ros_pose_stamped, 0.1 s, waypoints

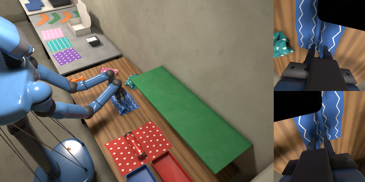R 637 -44 94, 16 -1 -99, 99 -1 16, 30. L 638 88 93, 16 0 -99, -99 1 -16, 30. Base. Camera 139 -1033 1348, 38 58 -72, 85 -53 2
right_pose: {position: {x: 0.6369, y: -0.0439, z: 0.0941}, orientation: {x: 0.709, y: 0.701, z: 0.055, w: 0.059}}
right_gripper: {position: 0.0295}
left_pose: {position: {x: 0.6378, y: 0.0878, z: 0.0934}, orientation: {x: -0.703, y: 0.707, z: -0.054, w: 0.057}}
left_gripper: {position: 0.0300}
base: {forward: 0.0000, left: 0.0000, turn_left: 0.000}

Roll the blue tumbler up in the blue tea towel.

right_pose: {position: {x: 0.6349, y: -0.0438, z: 0.0892}, orientation: {x: 0.709, y: 0.701, z: 0.055, w: 0.058}}
left_pose: {position: {x: 0.6361, y: 0.0879, z: 0.0885}, orientation: {x: -0.703, y: 0.707, z: -0.055, w: 0.056}}
base: {forward: -0.0003, left: 0.0000, turn_left: 0.000}
